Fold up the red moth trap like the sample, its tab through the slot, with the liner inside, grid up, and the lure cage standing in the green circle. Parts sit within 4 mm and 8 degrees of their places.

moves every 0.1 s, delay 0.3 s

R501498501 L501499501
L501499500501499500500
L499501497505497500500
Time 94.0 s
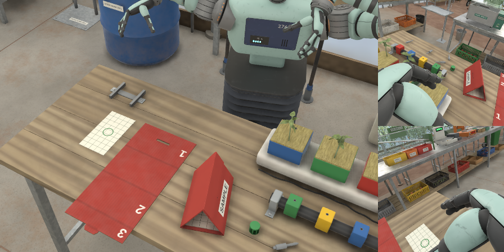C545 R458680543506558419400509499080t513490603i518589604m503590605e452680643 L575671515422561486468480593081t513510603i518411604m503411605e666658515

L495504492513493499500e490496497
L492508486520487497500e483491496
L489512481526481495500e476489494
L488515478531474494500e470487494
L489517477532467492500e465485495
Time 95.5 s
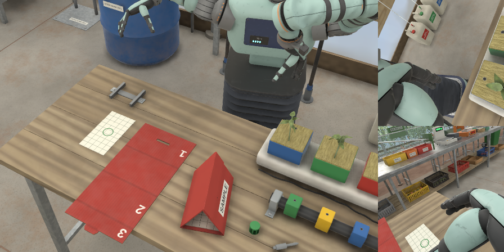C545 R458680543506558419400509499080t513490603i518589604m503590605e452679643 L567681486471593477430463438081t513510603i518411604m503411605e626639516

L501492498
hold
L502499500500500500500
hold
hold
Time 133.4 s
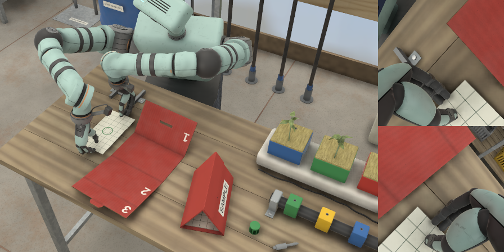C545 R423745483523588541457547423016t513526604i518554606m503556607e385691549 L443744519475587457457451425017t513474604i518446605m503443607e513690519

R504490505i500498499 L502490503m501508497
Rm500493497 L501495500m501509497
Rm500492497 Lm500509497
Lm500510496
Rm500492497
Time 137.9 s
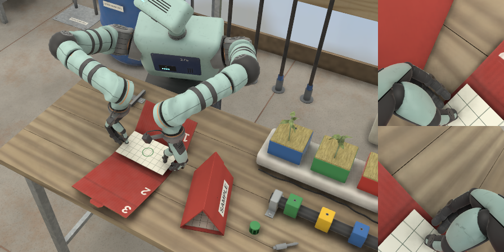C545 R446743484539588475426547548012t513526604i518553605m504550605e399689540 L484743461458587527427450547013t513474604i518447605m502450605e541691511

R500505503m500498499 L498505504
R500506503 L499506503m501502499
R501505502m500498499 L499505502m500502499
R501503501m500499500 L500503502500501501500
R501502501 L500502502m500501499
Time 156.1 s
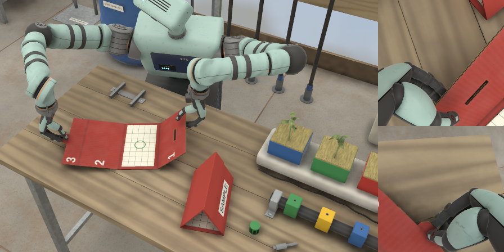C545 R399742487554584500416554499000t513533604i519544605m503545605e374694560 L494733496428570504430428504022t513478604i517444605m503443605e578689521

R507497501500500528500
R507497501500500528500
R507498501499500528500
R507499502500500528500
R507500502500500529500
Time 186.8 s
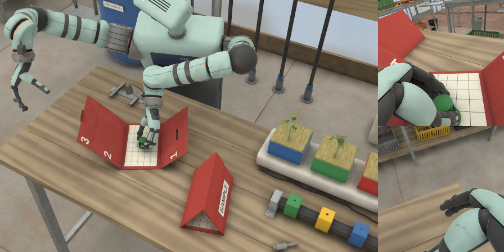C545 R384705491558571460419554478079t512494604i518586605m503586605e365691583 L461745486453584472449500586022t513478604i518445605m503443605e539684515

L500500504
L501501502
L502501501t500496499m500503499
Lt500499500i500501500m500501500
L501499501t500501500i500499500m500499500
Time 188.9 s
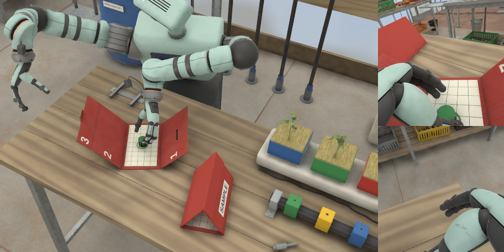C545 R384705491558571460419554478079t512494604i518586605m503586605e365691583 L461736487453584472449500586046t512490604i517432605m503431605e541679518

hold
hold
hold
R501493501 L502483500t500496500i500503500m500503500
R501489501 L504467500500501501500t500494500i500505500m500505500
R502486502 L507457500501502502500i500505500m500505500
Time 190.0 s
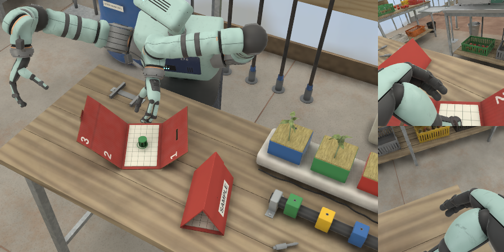C545 R384700492558571460419553478079t512494604i518586605m503586605e366689582 L463713486450583474451497587035t513484604i517437605m503437605e547672524

R501496500501501497500 L522493494506508511500t500496500i500504500m500505500
R500497501502501496500 L528497492508511515500t500496500i500504500m500506500
R501497501502501496500 L532499490510513519500t500496500i500504500m500506500
R500497501502501495500 L532500491511514520500t500496500i500504500m500506500
R500498501502501495500 L528500492510513517500t500496500i500504500m500506500
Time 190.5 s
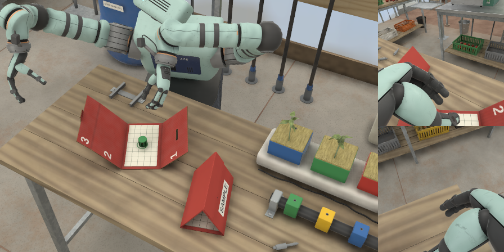C545 R384697492560569460421557479079t512494604i518586605m503586605e367688580 L470701484439578484459486590023t513479604i517443605m503445605e560674524

R500499502502501497500 L521499494508510514500t500496500i500505500m500506500
L511498497504505508500t500496500i500505500m500506499
R500498501 Lt500496500i500505500
Lt500495500i500505500m500503500
L500499501t500495500i500505500
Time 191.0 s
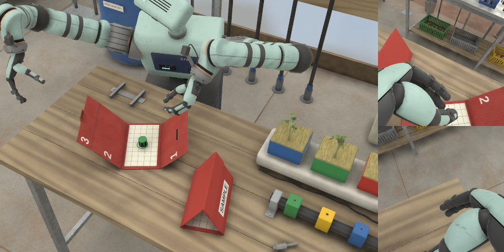C545 R384696492565566462425564483079t512494604i518586605m503586605e368688579 L484701480417555513489461592010t513474604i517449605m503454606e584691523

L501499501t500495500i500505500
Lt500495500
Lt500498499m500501499
Lt500493498i500506498m500502499
Lt500495498i500505498
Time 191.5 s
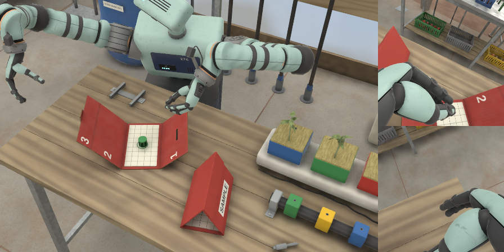C545 R384696492565566462425564484079t512494604i518586605m503586605e368688579 L485700480416553515491460591000t513467605i517456606m503458606e585692524

R502498501 Li500504499m500501500
hold
Li499503499
B496499505
B485497519
B471494537
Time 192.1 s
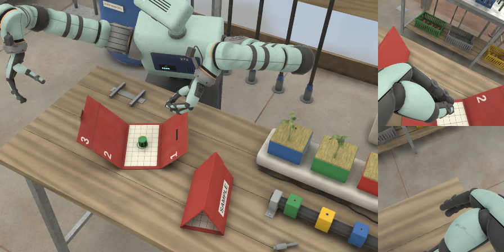C545 R384696491565566462425564484079t512494604i518586605m503586605e368688579 L485700480417553515491460591000t513465604i518458606m503459605e585692524

R502494507499500500500 B462491549
R502494508 B460491551
B466493543
B479496526
hold
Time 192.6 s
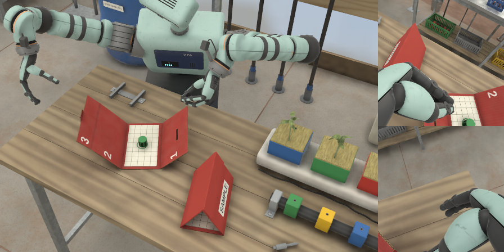C545 R400696493569566469428564475079t512494604i518586605m503586605e374688578 L502700494415553504480461590000t512465604i518458606m503459605e597691553

hold
Lt500497499i500503499
hold
hold
hold
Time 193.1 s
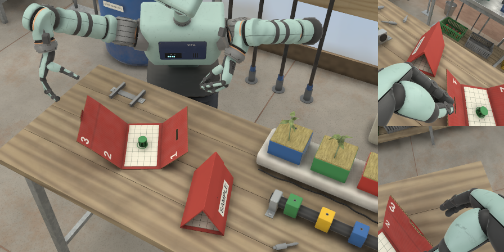C545 R408697494571566474430564470079t512494604i518586605m503586605e377688577 L510701501415553499474460588000t512465604i518458606m503459605e600692562

hold
hold
hold
Lt501496499i499504499
hold
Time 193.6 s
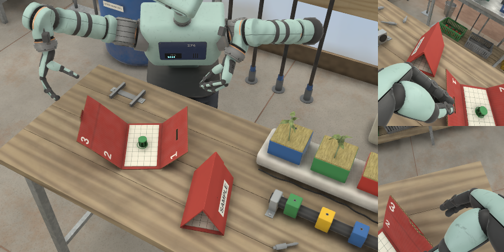C545 R408696495571566474430564470079t512494604i518586605m503586605e376688578 L510700501415553499474460588000t512465604i518458606m503459605e600692563

L501500502
R501499500499500500500 L501504501t501497499i500502500
R502500500 L502508501
L502513502
R501504501504500500500 L501522502
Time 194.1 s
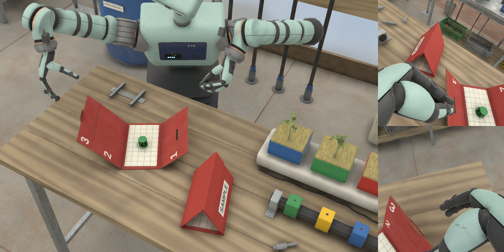C545 R408696495571566474430564470079t512494604i518586605m503586605e376688578 L510701502415553499474460588000t512466605i517459605m503460605e600692563

R501511501510500499500 L500532501
R501518499516500497500 L501541500t500496499
R500523498521500496500 L501545501
R500523499521500496500 L501541501
R501519500518500496500 L501533501
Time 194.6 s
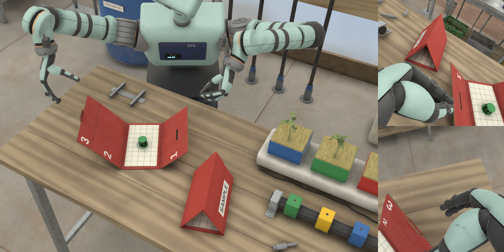C545 R409699495571566478430567474079t512494604i518586605m503586605e377688576 L510712502415553499474461588000t512466604i518458605m503460605e602696563

R501511501511500498500 L500520502
L500507502
R500499502501500500500
R500499502
hold
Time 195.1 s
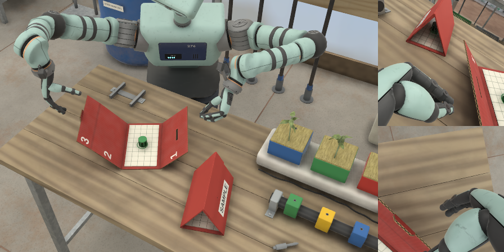C545 R409711494576565500435576498079t512494604i518586605m503586605e384687566 L510732501415553499474460588000t512465604i518458605m503459605e605704562

hold
hold
L500499501
hold
hold
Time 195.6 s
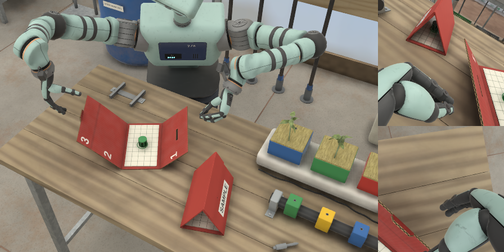C545 R409711494576565501435576499079t512494604i518586605m503586605e385687566 L510732501415553499474460588000t512465604i518458605m503459605e605704562

R502499501 L499499501
R510503501500500499500 L493502501
R518507501 L486506501500499500500e490499489
R524509501500500498500 L482508501
R526508501499500497500 L480506501
R525503502499500497500 L482503501
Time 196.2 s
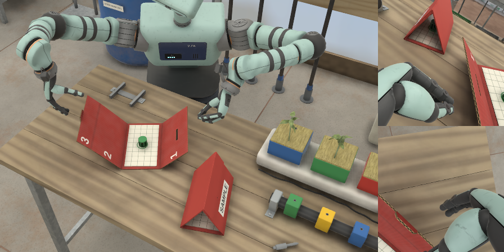C545 R412712494577564501436577499079t512494604i518586605m503586605e384688566 L508733501415553499474460588000t512465604i518458605m503459605e604704560

R522499502500500498500 L487499501
R519494502500500498500 L490494501
R518490502 L492490501
R518491502500500498500 L490488501
R519493502500500498500 L488487501t502488496i499509497m501503498
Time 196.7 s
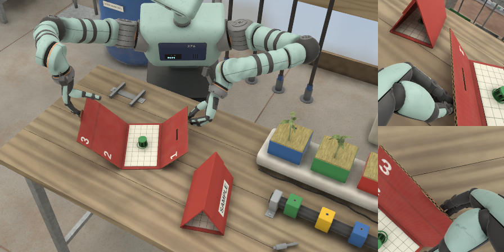C545 R424715494579561501439579499079t512494604i518586605m503586605e384690564 L499736501415553499473460588000t512465604i518458605m503459605e598704554

R520495501500500498500 L486487501t503479490i498515493m501506496
R520495501500500497500 L485487501t504475487i498518491m501508495
R519496502500500497500 L486488501t504477488m501507496
R519498502500500497500 L486489501
R518500502500500496500 L486491502m500507496
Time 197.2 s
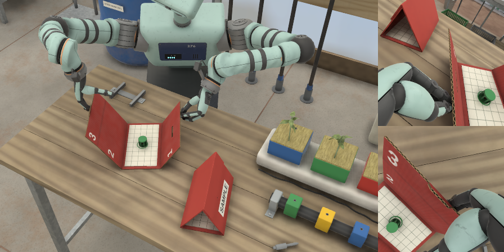C545 R435712494581559501441581499080t512494604i518586605m503586605e387689562 L492730501415553499473460588000t512462603i518459605m504460604e592701551

R517501502500500495500m500499500 L487493501t502486493i499512495m498504498
R515502501500500495500 L488494501t501494496i500506497m497501499
R514502501500500494500 L488495501t500502500i502502500m498498501
R513503501500500494500 L487497501t502493496i503508497m499501499
R511503501500500493500e499505498 L487498501t503485493i499511495m500504498
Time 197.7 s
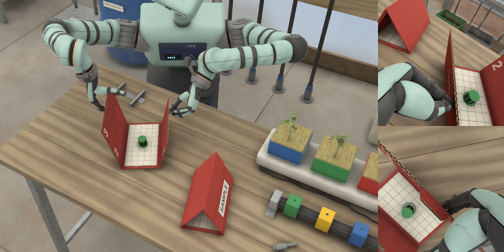C545 R444712494585553501447585499080t512494604i518586605m503586605e389690560 L484726501415553499473460588000t511462603i515457606m504460604e586698548

R509503502500500491500 L487498501t504480490i498514493m501506496
R507502502500500490500 L486498501t504479489i497512493m501507496
R506503501500500490500 L486499501i497510494
R505503501500500491500t500503500i500496500m500497500 L487499501t505481491i498512493
R504503502500500492500t500505500i500494500m500495500 L488500501
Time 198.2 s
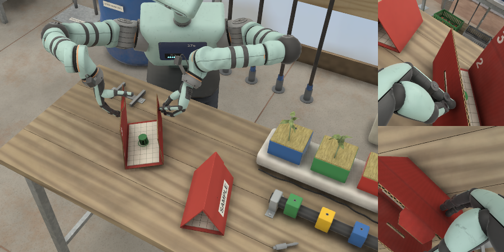C545 R450714495591540501460591499079t512494604i518586605m503586605e387693559 L477725501415553499474460588000t511460601i518464603m503460604e579697545

R502503502500500493500t500505500i500495500m500495500 L488501501t504489495i499507497m502505498
R502504502500500494500t500507501i500496501 L488502501t502497498i500502499m502502499
R501506501500500495500t500517501i500489501m500493500 L489503501t501504501i501497501m501500500
R502506501500500498500t500499500i500499500m500498500 L491503501t500504501i501497501m501500500
R503506501500500501500t500495499i500503499 L492503501t500503500
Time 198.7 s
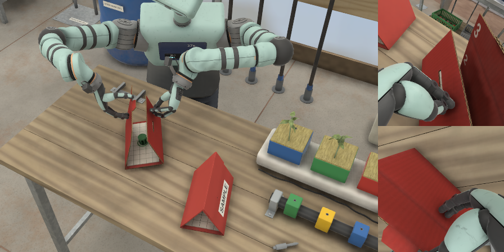C545 R452716495597525501475597500068t513499605i518580605m503581605e383699560 L469726501415553499473460588000t511459602i518463604m503459605e571697542

R503506501500500505500 L494503501
R503505501500500507500m500503501 L495502501
R503504501499500507500i500501500 L496501501t499502500i501498501m499500500
R503503501499500507500m500503501 L497501501
R503501502m500503500 Lt499502500
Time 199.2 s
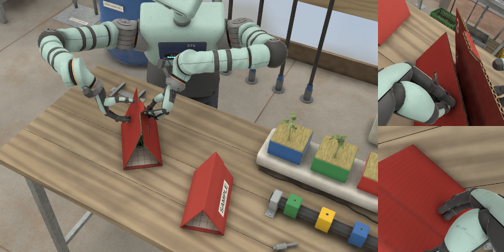C545 R452720494596528501472596500066t512500605i518579605m503577605e383700560 L465728501415553498474460588000t511461601i519461604m503459605e568698541

hold
R501499501m500503500
Lt499502501i501498501
hold
R502499501500498503500 L500499501500499500500
R504500502499493508500 L498499502500497500500
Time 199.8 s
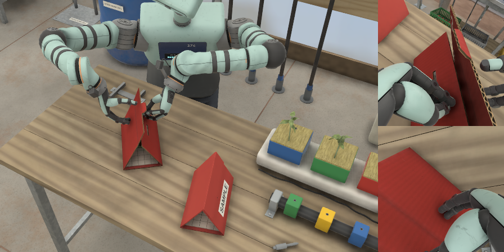C545 R453722494594535501465594499068t512499604i518580605m504580605e384699559 L464729501415553498474460588000t511461601i520461605m502459605e566698541

R506501503499491512500 L496498503500495501500i501497501
R507501504499492515500 L495498504499493501500t499503500
R507500503499494516500 L495498504500493500500
R507499503498497515500m500499500 L496498504500494500500
R507500503497499515500 L497499504500496500500
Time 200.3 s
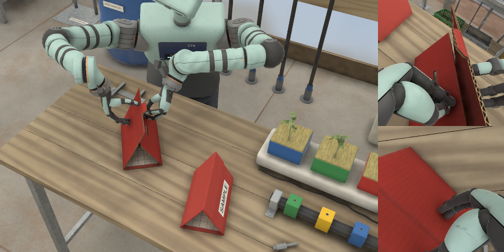C545 R454723495588547510453588494069t513499604i518580605m504581606e388696557 L462729501415553494469460586000t511461601i520460605m502459605e565698540

R506500502497500515500m500498500 L499500503
R506501502497501515500 L501502503
R506502502498501515500 L503504502
R506503502498500515500t500501500 L504506501
R505504501498500514500 L505507501t498501500i500499500
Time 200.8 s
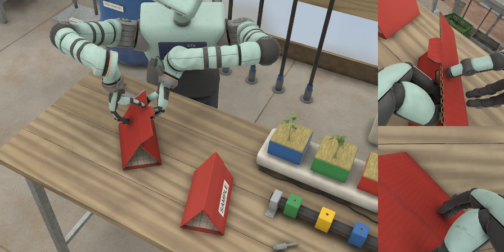C545 R456724496570570510431571489069t512498604i518580605m504580606e397689554 L461729502416553487462460584000t511463601i521459605m502459605e561695541

R504505501498500513500 L506507502t500492498i499505498m501503499
R503506501498500511500t501502501 L505506502t502483493i497512495m501506497
R502505501498500509500 L505506501t503479490i497513493m501507496
R500505501499500508500t502503501 L505506501i499512493
R500506501499500506500 L505506502
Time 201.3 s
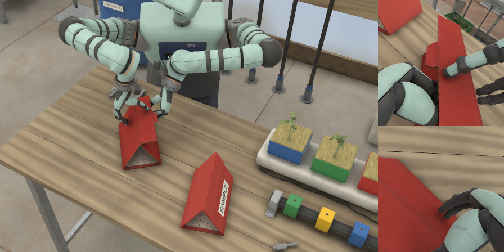C545 R457727496551586507415552487070t512497604i518580605m504580606e405684552 L464733503416553487462460584000t511462601i520462604m503460605e564697540

R499506501499500504500t502504500 L505505502t506480491
R498506501500500503500 L504503501i501512494
R498506501t502505501 L504502501
R498505501 L504502501t506481490i500513493m503509495
R498504501 L503501501t506481490
